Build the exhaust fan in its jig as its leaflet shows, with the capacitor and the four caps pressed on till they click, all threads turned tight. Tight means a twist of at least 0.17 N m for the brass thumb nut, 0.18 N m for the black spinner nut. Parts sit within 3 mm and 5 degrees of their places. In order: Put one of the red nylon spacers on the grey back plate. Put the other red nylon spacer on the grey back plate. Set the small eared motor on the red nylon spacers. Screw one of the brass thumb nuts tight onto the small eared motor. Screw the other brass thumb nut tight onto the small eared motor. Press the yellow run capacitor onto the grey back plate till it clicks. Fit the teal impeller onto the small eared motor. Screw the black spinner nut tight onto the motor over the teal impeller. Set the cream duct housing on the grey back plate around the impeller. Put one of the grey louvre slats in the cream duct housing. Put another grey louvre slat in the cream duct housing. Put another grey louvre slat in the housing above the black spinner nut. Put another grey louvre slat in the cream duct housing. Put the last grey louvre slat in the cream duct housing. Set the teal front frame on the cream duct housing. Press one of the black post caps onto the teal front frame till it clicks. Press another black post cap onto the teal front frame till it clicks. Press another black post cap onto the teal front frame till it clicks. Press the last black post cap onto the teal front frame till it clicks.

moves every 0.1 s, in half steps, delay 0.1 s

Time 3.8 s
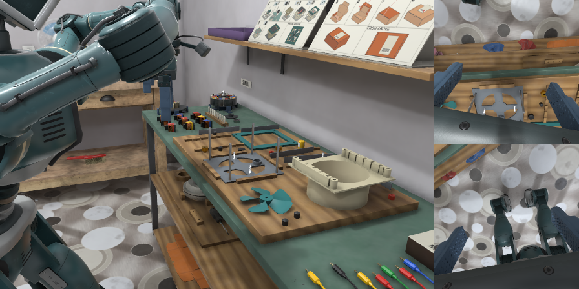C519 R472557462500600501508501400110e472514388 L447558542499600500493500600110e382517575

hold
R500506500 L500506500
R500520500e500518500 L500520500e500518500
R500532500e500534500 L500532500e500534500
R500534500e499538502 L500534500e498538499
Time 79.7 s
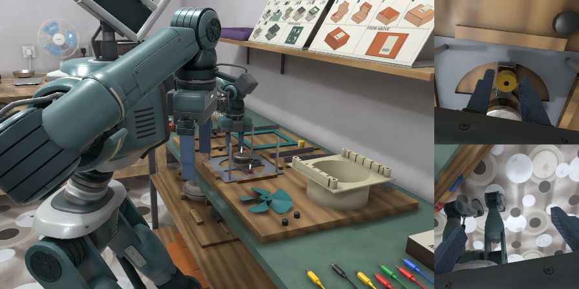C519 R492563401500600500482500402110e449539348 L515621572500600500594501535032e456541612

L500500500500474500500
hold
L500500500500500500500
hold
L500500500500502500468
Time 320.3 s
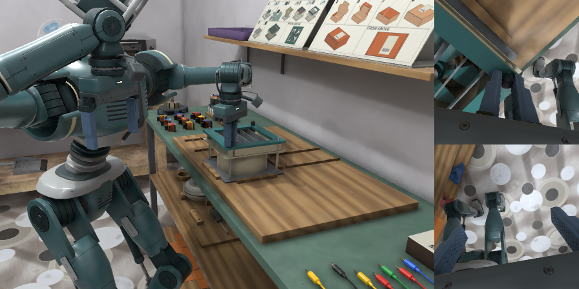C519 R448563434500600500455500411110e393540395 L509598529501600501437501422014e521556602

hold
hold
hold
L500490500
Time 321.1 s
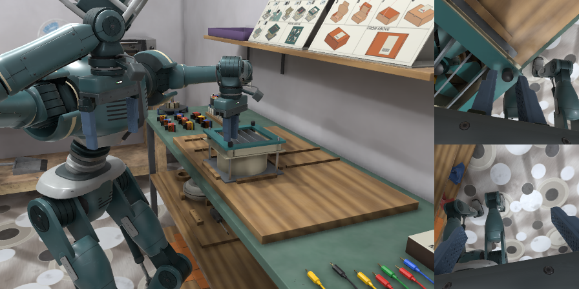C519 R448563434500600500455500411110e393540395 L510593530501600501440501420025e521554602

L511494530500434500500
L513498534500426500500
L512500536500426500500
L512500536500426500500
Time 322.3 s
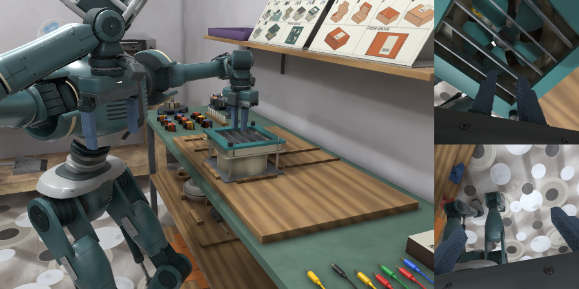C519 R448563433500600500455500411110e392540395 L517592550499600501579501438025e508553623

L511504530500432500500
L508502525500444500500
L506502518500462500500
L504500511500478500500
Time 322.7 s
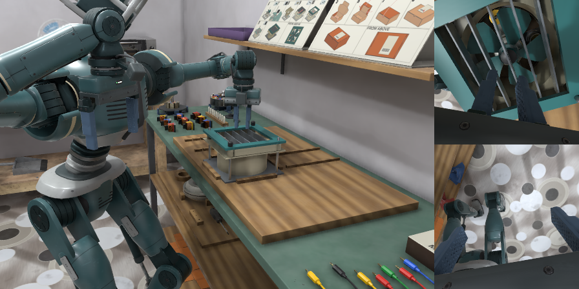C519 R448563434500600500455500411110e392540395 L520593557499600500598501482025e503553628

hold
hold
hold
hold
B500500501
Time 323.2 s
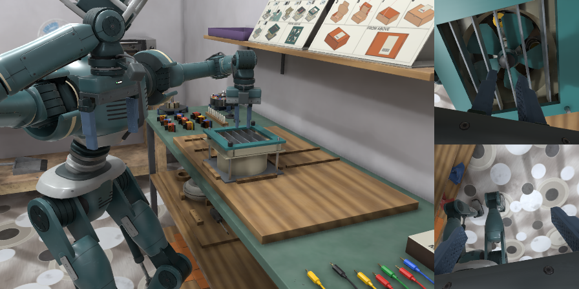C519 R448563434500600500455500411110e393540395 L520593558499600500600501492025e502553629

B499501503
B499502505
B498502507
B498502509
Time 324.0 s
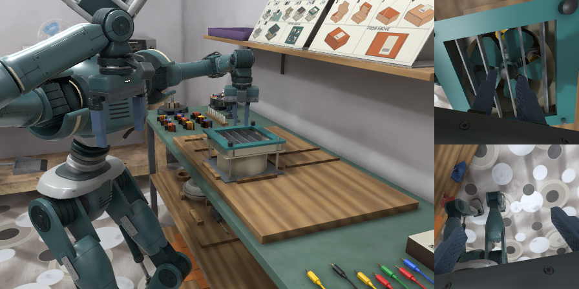C519 R452563437500600500459500409110e397540396 L519593564499600500600501495025e498553634

B496504515
B496504516
B496505516
L500500500 B496505517
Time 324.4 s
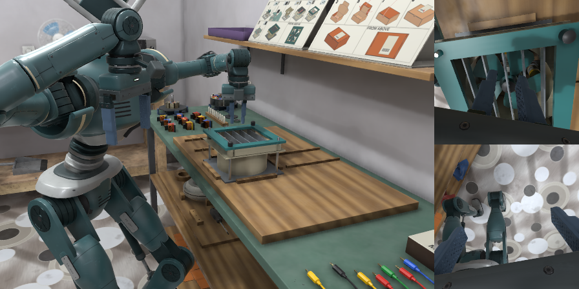C519 R455563441500600500463500407110e402540398 L516593572499600500600501500025e493553640

B496505518
B496505518
B496505518
B496505518
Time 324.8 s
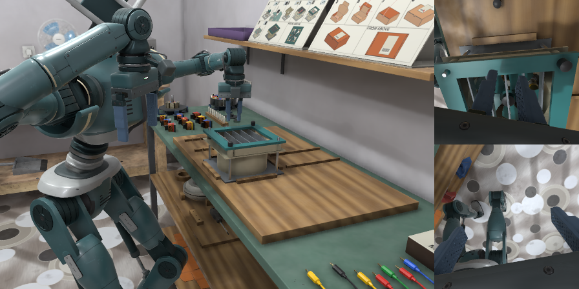C519 R459563446500600500468500405110e408540400 L513593580499600500600501505025e486553647

B496506518
B496506517
B496505517
B496504516
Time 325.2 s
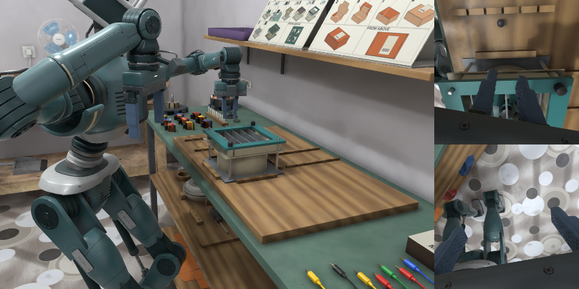C519 R463563452500600500473500404110e414540403 L510593588499600500599501510025e480553653

B497504516
B497504515
B497504513
B497504512
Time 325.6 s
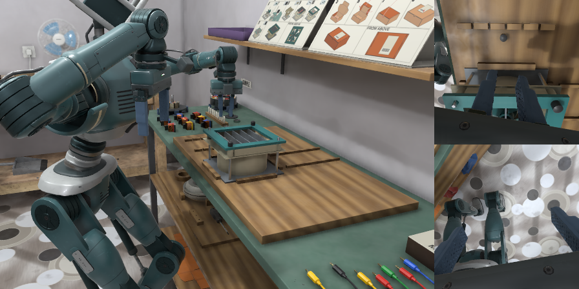C519 R466563457500600500477500403110e420540405 L507593594499600500599501515025e473553659

B497503511
B498503509
B498502507
B499502506
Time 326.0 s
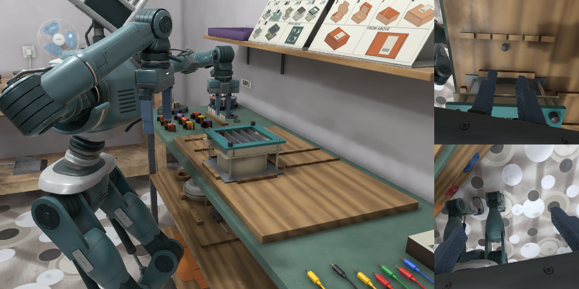C519 R467563460500600500480500402110e423540407 L504593599499600500598501518025e468553662

B499501505
hold
hold
hold
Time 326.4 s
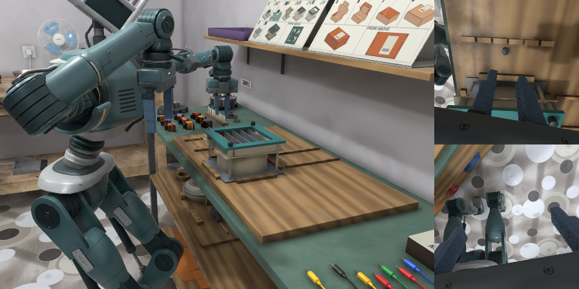C519 R468563461500600500481500402110e425540408 L503593600499600500598501519025e466553664

hold
L500504500
L500518500
L499540502
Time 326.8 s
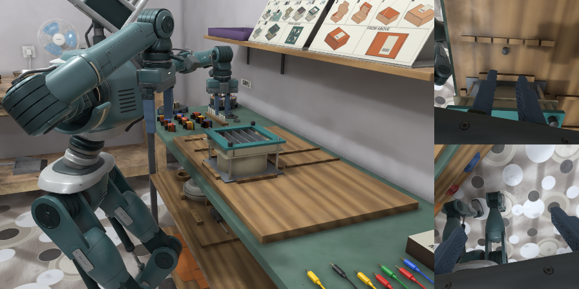C519 R468563461500600500481500402110e425540408 L503593600499600500598501519025e467553664

L499566502501500498500
L497584503
L497588503
L499578502
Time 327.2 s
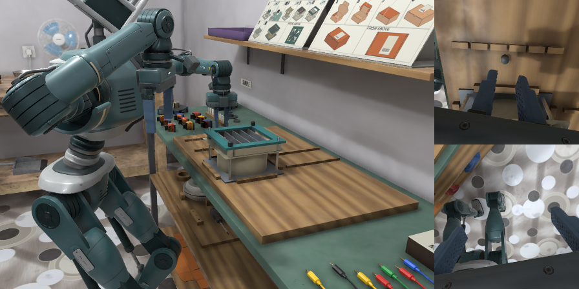C519 R468563461500600500481500402110e425540408 L503608600499600500598501519025e465556665

L499556502
L500536500500498497500
L500518500
L499506502500500500500
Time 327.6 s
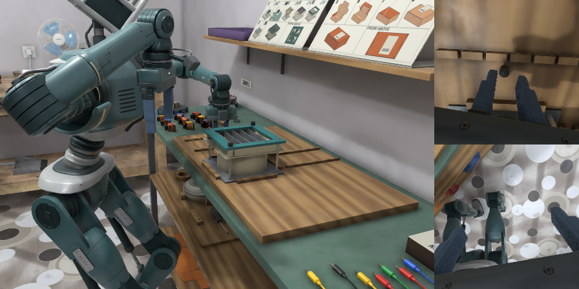C519 R468563461500600500481500402110e425540408 L503619600500600500598500520025e464559665

hold
hold
L501512496500500500503
L501524493
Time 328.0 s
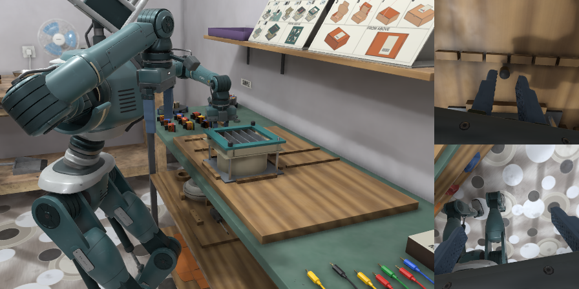C519 R468563461500600500481500402110e425540408 L503619601500600500598500519025e464559665

L499532492
L499532494
L500528497
L498520499
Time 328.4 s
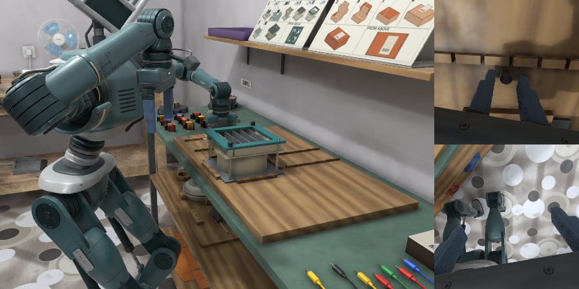C519 R468563461500600500481500402110e425540408 L503626599500600500598500520028e466561664

L500510500
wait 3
L500500500500500500471
hold
hold
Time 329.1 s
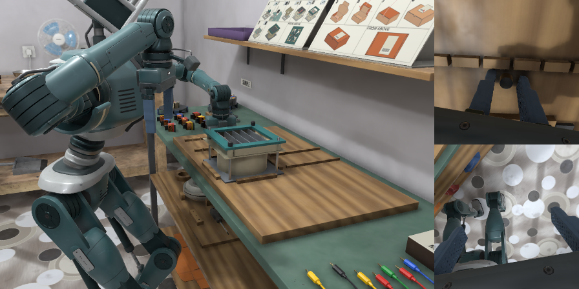C519 R468563461500600500481500402110e425540408 L503627599500600500598500520028e466561664

hold
hold
hold
hold
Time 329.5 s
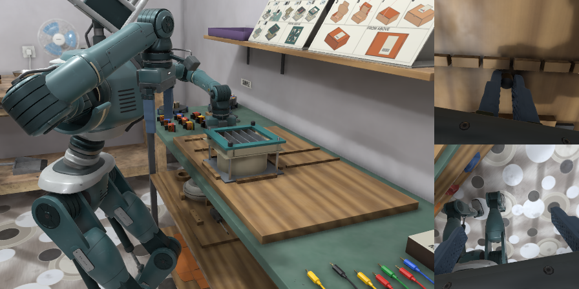C519 R468563461500600500481500402110e425540408 L503628599500600500598500520015e466561664

hold
L500488497
L500468497
L506442492500506500500
L515420482502512501500
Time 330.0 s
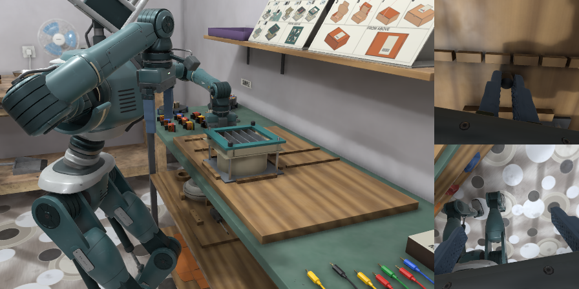C519 R468563461500600500481500402110e425540408 L503623599500600500598500519015e466561664

L523406472502518501500e538476482
L528402466500522500500e543472476
L531408463500526500500e550476468
L533424457500530500500e556484461
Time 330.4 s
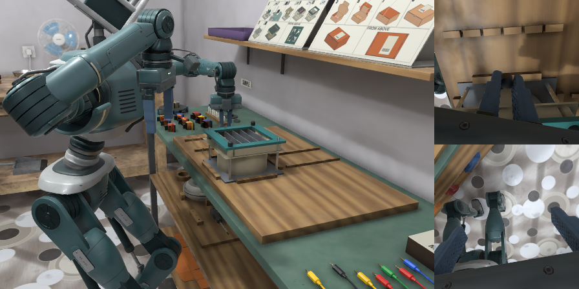C519 R468563461500600500481500402110e425540408 L508603593500600500600500505015e472556660

L543448445500538500500
L556470429500550500500
L566486420500558500500
L569492417500560500500
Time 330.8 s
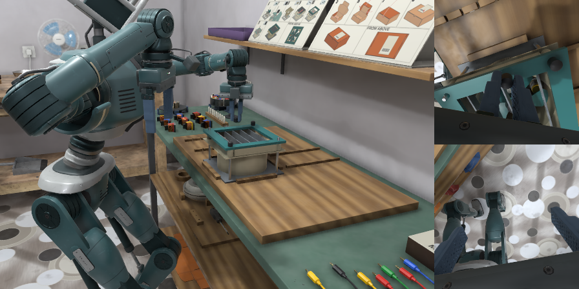C519 R468563461500600500481500402110e425540408 L518593580500600501596501474015e486554649

L569492417500560500500
L567490416500560497500
L569490417500560497500
L569492417500560497500
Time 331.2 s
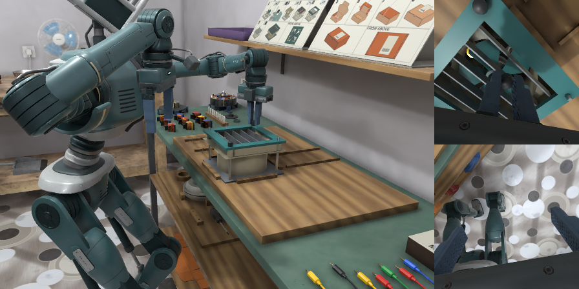C519 R468563461500600500481500402110e425540408 L532591563500600501576501435015e499553631

L565494421500556497500
L560494430500550497500
L549498444500540500500
L533508463500528500500
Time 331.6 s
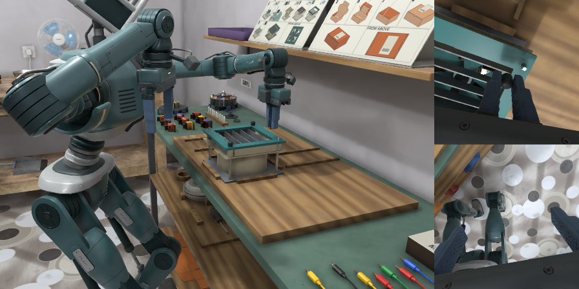C519 R468563461500600500481500402110e425540408 L545589547500600501545501411015e506551611

L519512480500516497500
hold
L503502500
L502500501500500500500
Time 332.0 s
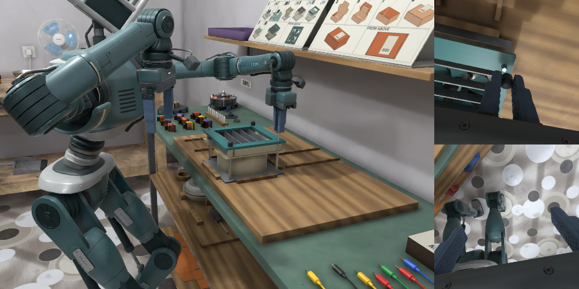C519 R468563461500600500481500402110e425540408 L548591543501600501536501407015e507550604

hold
hold
L500506503
L501510506499500502500
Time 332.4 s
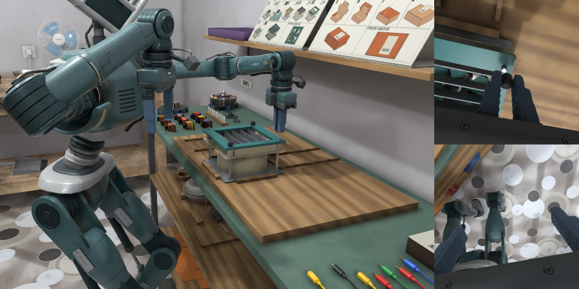C519 R468563461500600500481500402110e425540408 L548591543501600501536501407015e507550604

L501514506
L502512504499500502500
L500510503
L500506500
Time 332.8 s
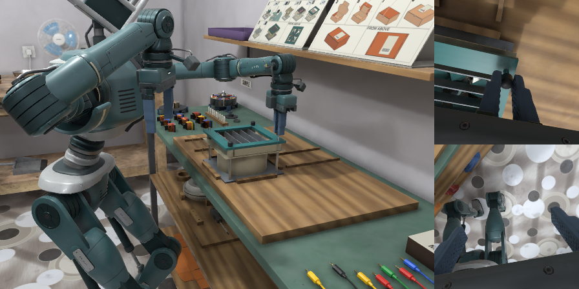C519 R468563461500600500481500402110e425540408 L549594544499600500536500407015e507552605

L500504500
hold
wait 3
L500502500
L500506500
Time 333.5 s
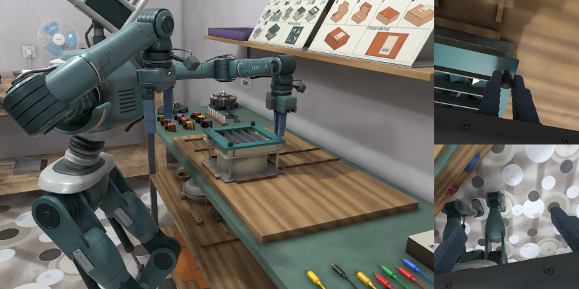C519 R468563461500600500481500402110e425540408 L549594544500600500536500407015e507552605

L500510500
L500510500
L500510500
L500510500
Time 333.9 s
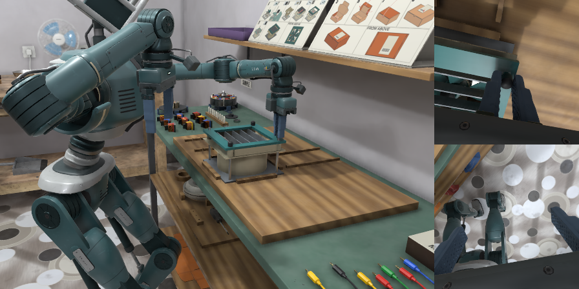C519 R468563461500600500481500402110e425540408 L549596544500600500536500407015e507553605

L500512500
L500508500
L500504500
L500500500
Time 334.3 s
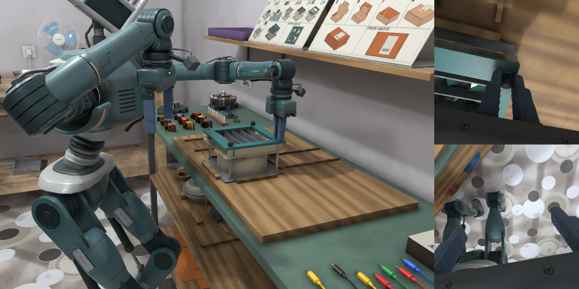C519 R468563461500600500481500402110e425540408 L549598544499600500536500407015e507554605

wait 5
L500508500
L500516500
L500522500
L500526500
hold
hold
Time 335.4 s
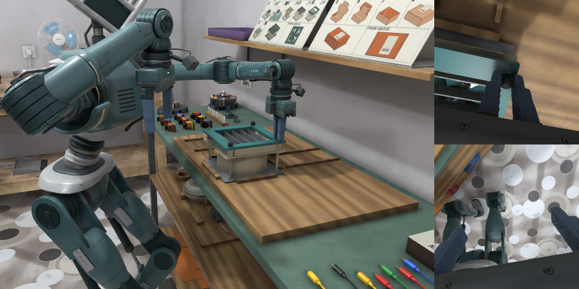C519 R467563461500600500481500402110e425540408 L549598544501600500536499407015e507554605

L499518502
L499510502
L499508502
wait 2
L500506500502500501510
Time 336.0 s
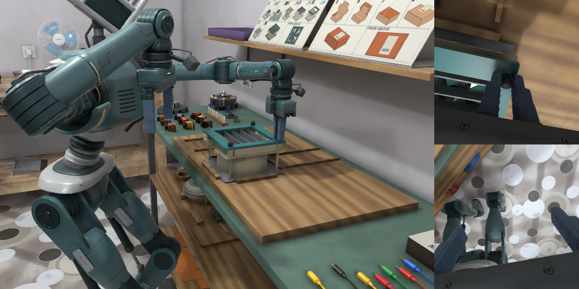C519 R468563461500600500481500402110e425540408 L549598544500600500536500407015e507554606

L500502500502500501509
L500492500
L499480502
L499476502
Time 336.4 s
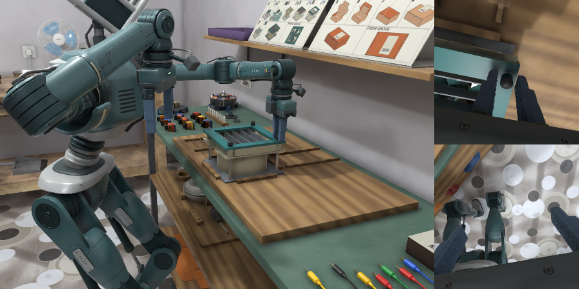C519 R468563461500600500481500402110e425540408 L549597544499600500536501407024e507554605

L500480500
L500488500
hold
hold
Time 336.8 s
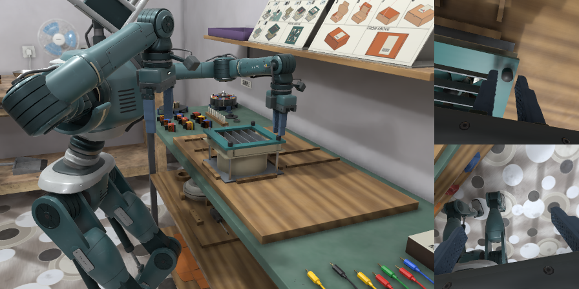C519 R468563461500600500481500402110e425540408 L548593544499600500536501407024e507552605

hold
L500500500500500500476
hold
hold
hold
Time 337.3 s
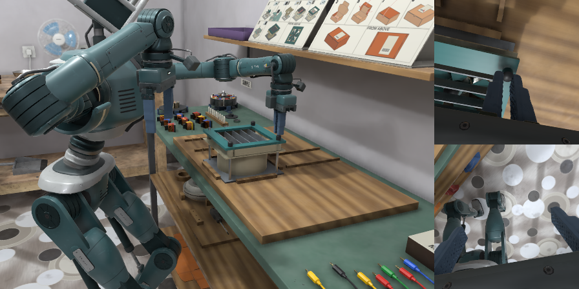C519 R468563461500600500481500402110e425540408 L548593544499600500536501407006e507552605

hold
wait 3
L500502500
L500508500
L500514500
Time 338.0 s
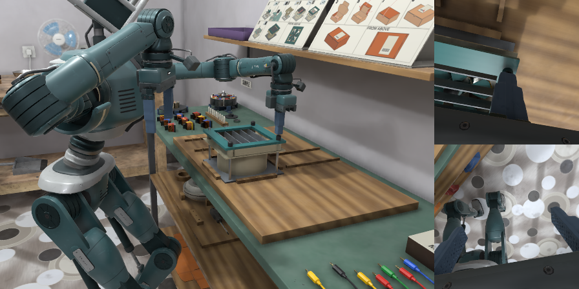C519 R468563461500600500481500402110e425540408 L548593544499600500536501407000e507552605

L500518500
L500522500
L500528500
L500530500
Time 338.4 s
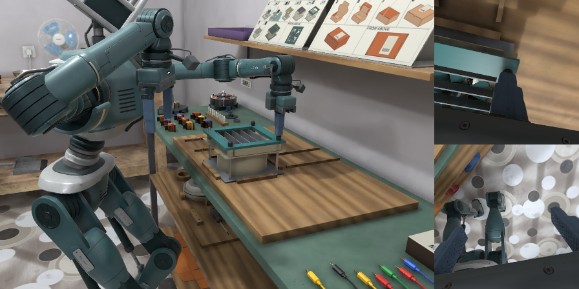C519 R467563461500600500481500402110e425540408 L548594544500600500536500407000e507553605

hold
L500522500
L500512500
L500502500
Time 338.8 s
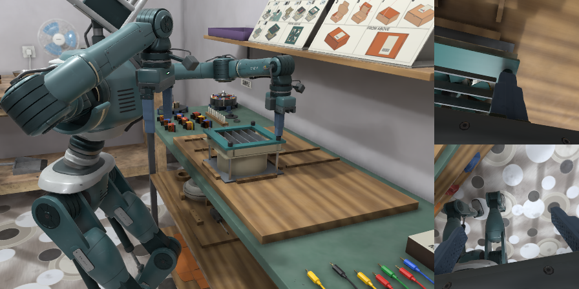C519 R467563461500600500481500402110e425540408 L548595544500600500536500407000e507553605

L500494500
L500490500
hold
hold
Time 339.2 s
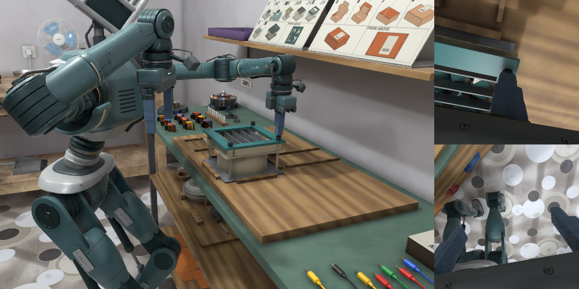C519 R468563461500600500481500402110e425540408 L548594544499600501536501407000e507552605

hold
L501498498498500499525
hold
L501498498
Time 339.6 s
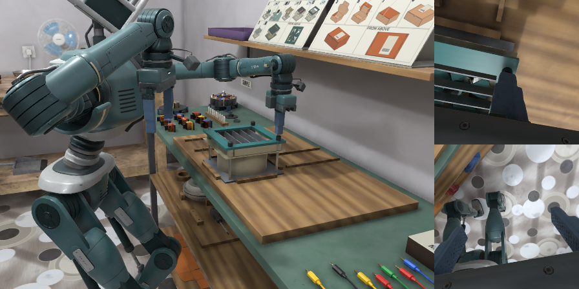C519 R468563461500600500481500402110e425540408 L548593544500600500536500407002e507552605

L501500498
L500508500
L500516500
L500522500
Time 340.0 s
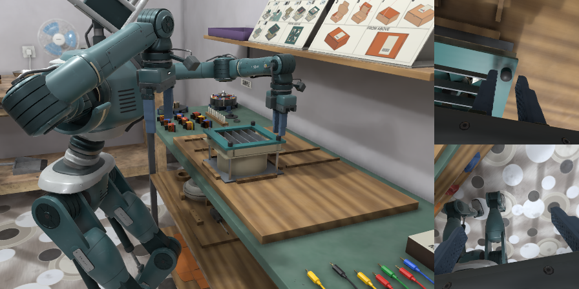C519 R468563461500600500481500402110e425540408 L549594544500600500536500407025e507552605

L500520500
L499514502
hold
hold
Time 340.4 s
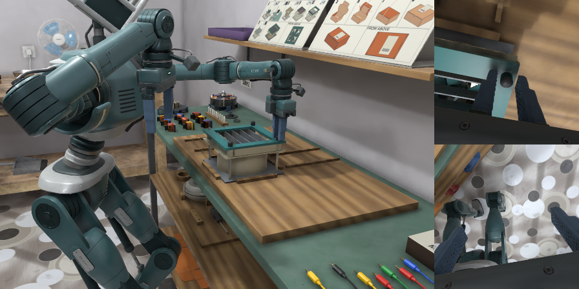C519 R468563461500600500481500402110e425540408 L548597544500600500536500407025e507554606

hold
L500500500500500500475
hold
hold
hold
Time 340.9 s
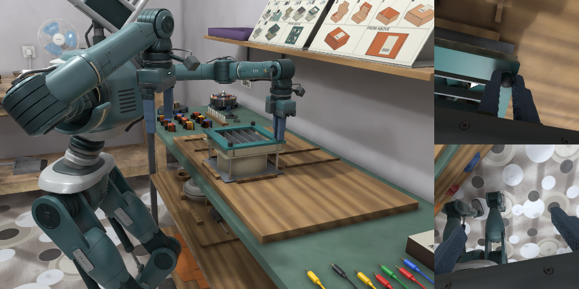C519 R468563461500600500481500402110e425540408 L548597544500600500536500407015e507554606

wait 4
L500498500
hold
hold
hold
L500496500500500500511
hold
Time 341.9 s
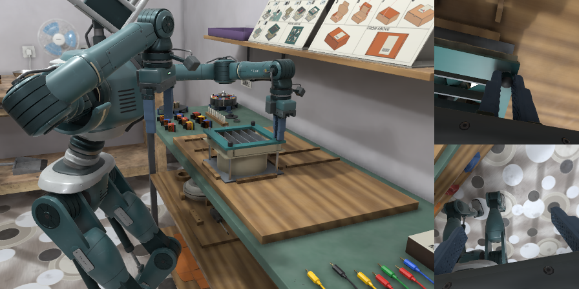C519 R468563461500600500481500402110e425540408 L548597544500600500536500407016e507554606

hold
L500502500
L500492500
L499474502
L496464507
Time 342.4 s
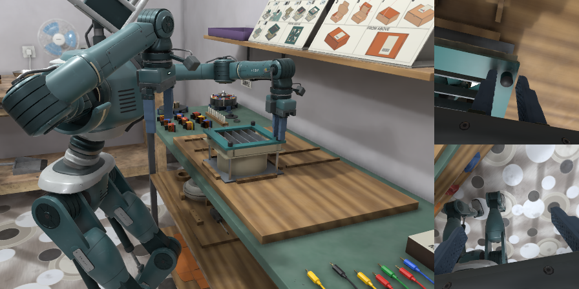C519 R468563461500600500481500402110e425540408 L549597544500600500536500407026e507553605

L491472521
L480482543498502499500
L467492571
L455498592500504500500
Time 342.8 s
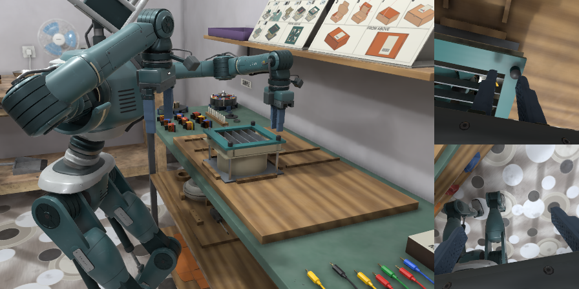C519 R468563461500600500481500402110e425540408 L546591548500600500535500406026e506551610

L450500601502504501500
L450500601502506501500
L449500603
L449500603499504502500
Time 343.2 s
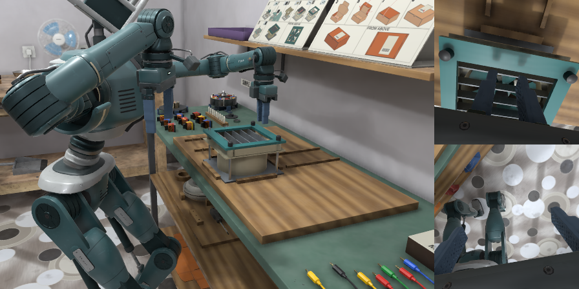C519 R468563461500600500481500402110e425540408 L536590569501600500532500405026e499553632

L450500604499506502500
L451506600502506501500
L455516592502504501500
L457526589502504501500
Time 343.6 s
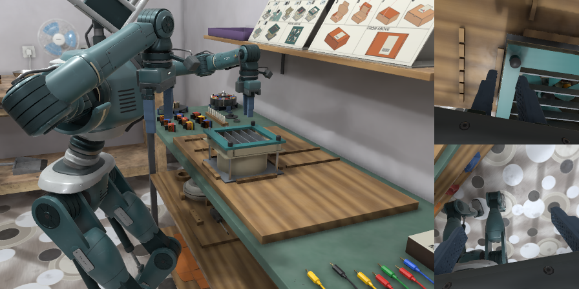C519 R468563461500600500481500402110e425540408 L526591590501600499529499404026e484554651

L456536591502504501500
L453542594500504500500
L454544597500504500500
L454544597502504501500
